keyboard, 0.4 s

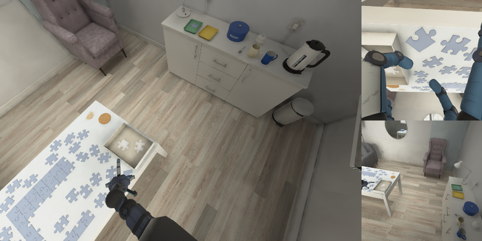R -361 817 -63, -35 91 22, -92 -28 -28, 47, tips 0 -32 133, 114 0 129, 0 32 132, -114 0 129. Base. Camera 926, 0 93 36, 100 0 0

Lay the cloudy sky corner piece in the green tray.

> a5 f31 s8 k2 q10 l9 ring -2 0 0
